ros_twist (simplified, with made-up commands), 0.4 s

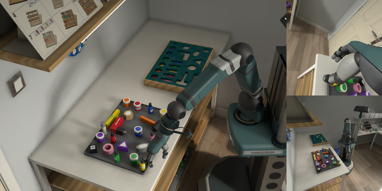R 510 349 150, 0 0 -100, 81 59 0, 54, tips 15 13 124, 21 81 126, 4 82 125. Base. Camera 482 1290 1338, 5 -75 -66, -100 -2 -6

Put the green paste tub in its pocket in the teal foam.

twist: {linear: {x: 0.160, y: -0.161, z: -0.067}, angular: {x: 0.00, y: 0.00, z: -0.38}}
gripper: {position: 0.054}
thumb: {thumb_x: 0.000, thumb_y: 0.000, thumb_z: 0.000}
index: {index_x: 0.000, index_y: 0.000, index_z: 0.000}
middle: {middle_x: 0.000, middle_y: 0.000, middle_z: 0.000}
cmd_vel: {linear: {x: 0.000, y: 0.000}, angular: {z: 0.000}}
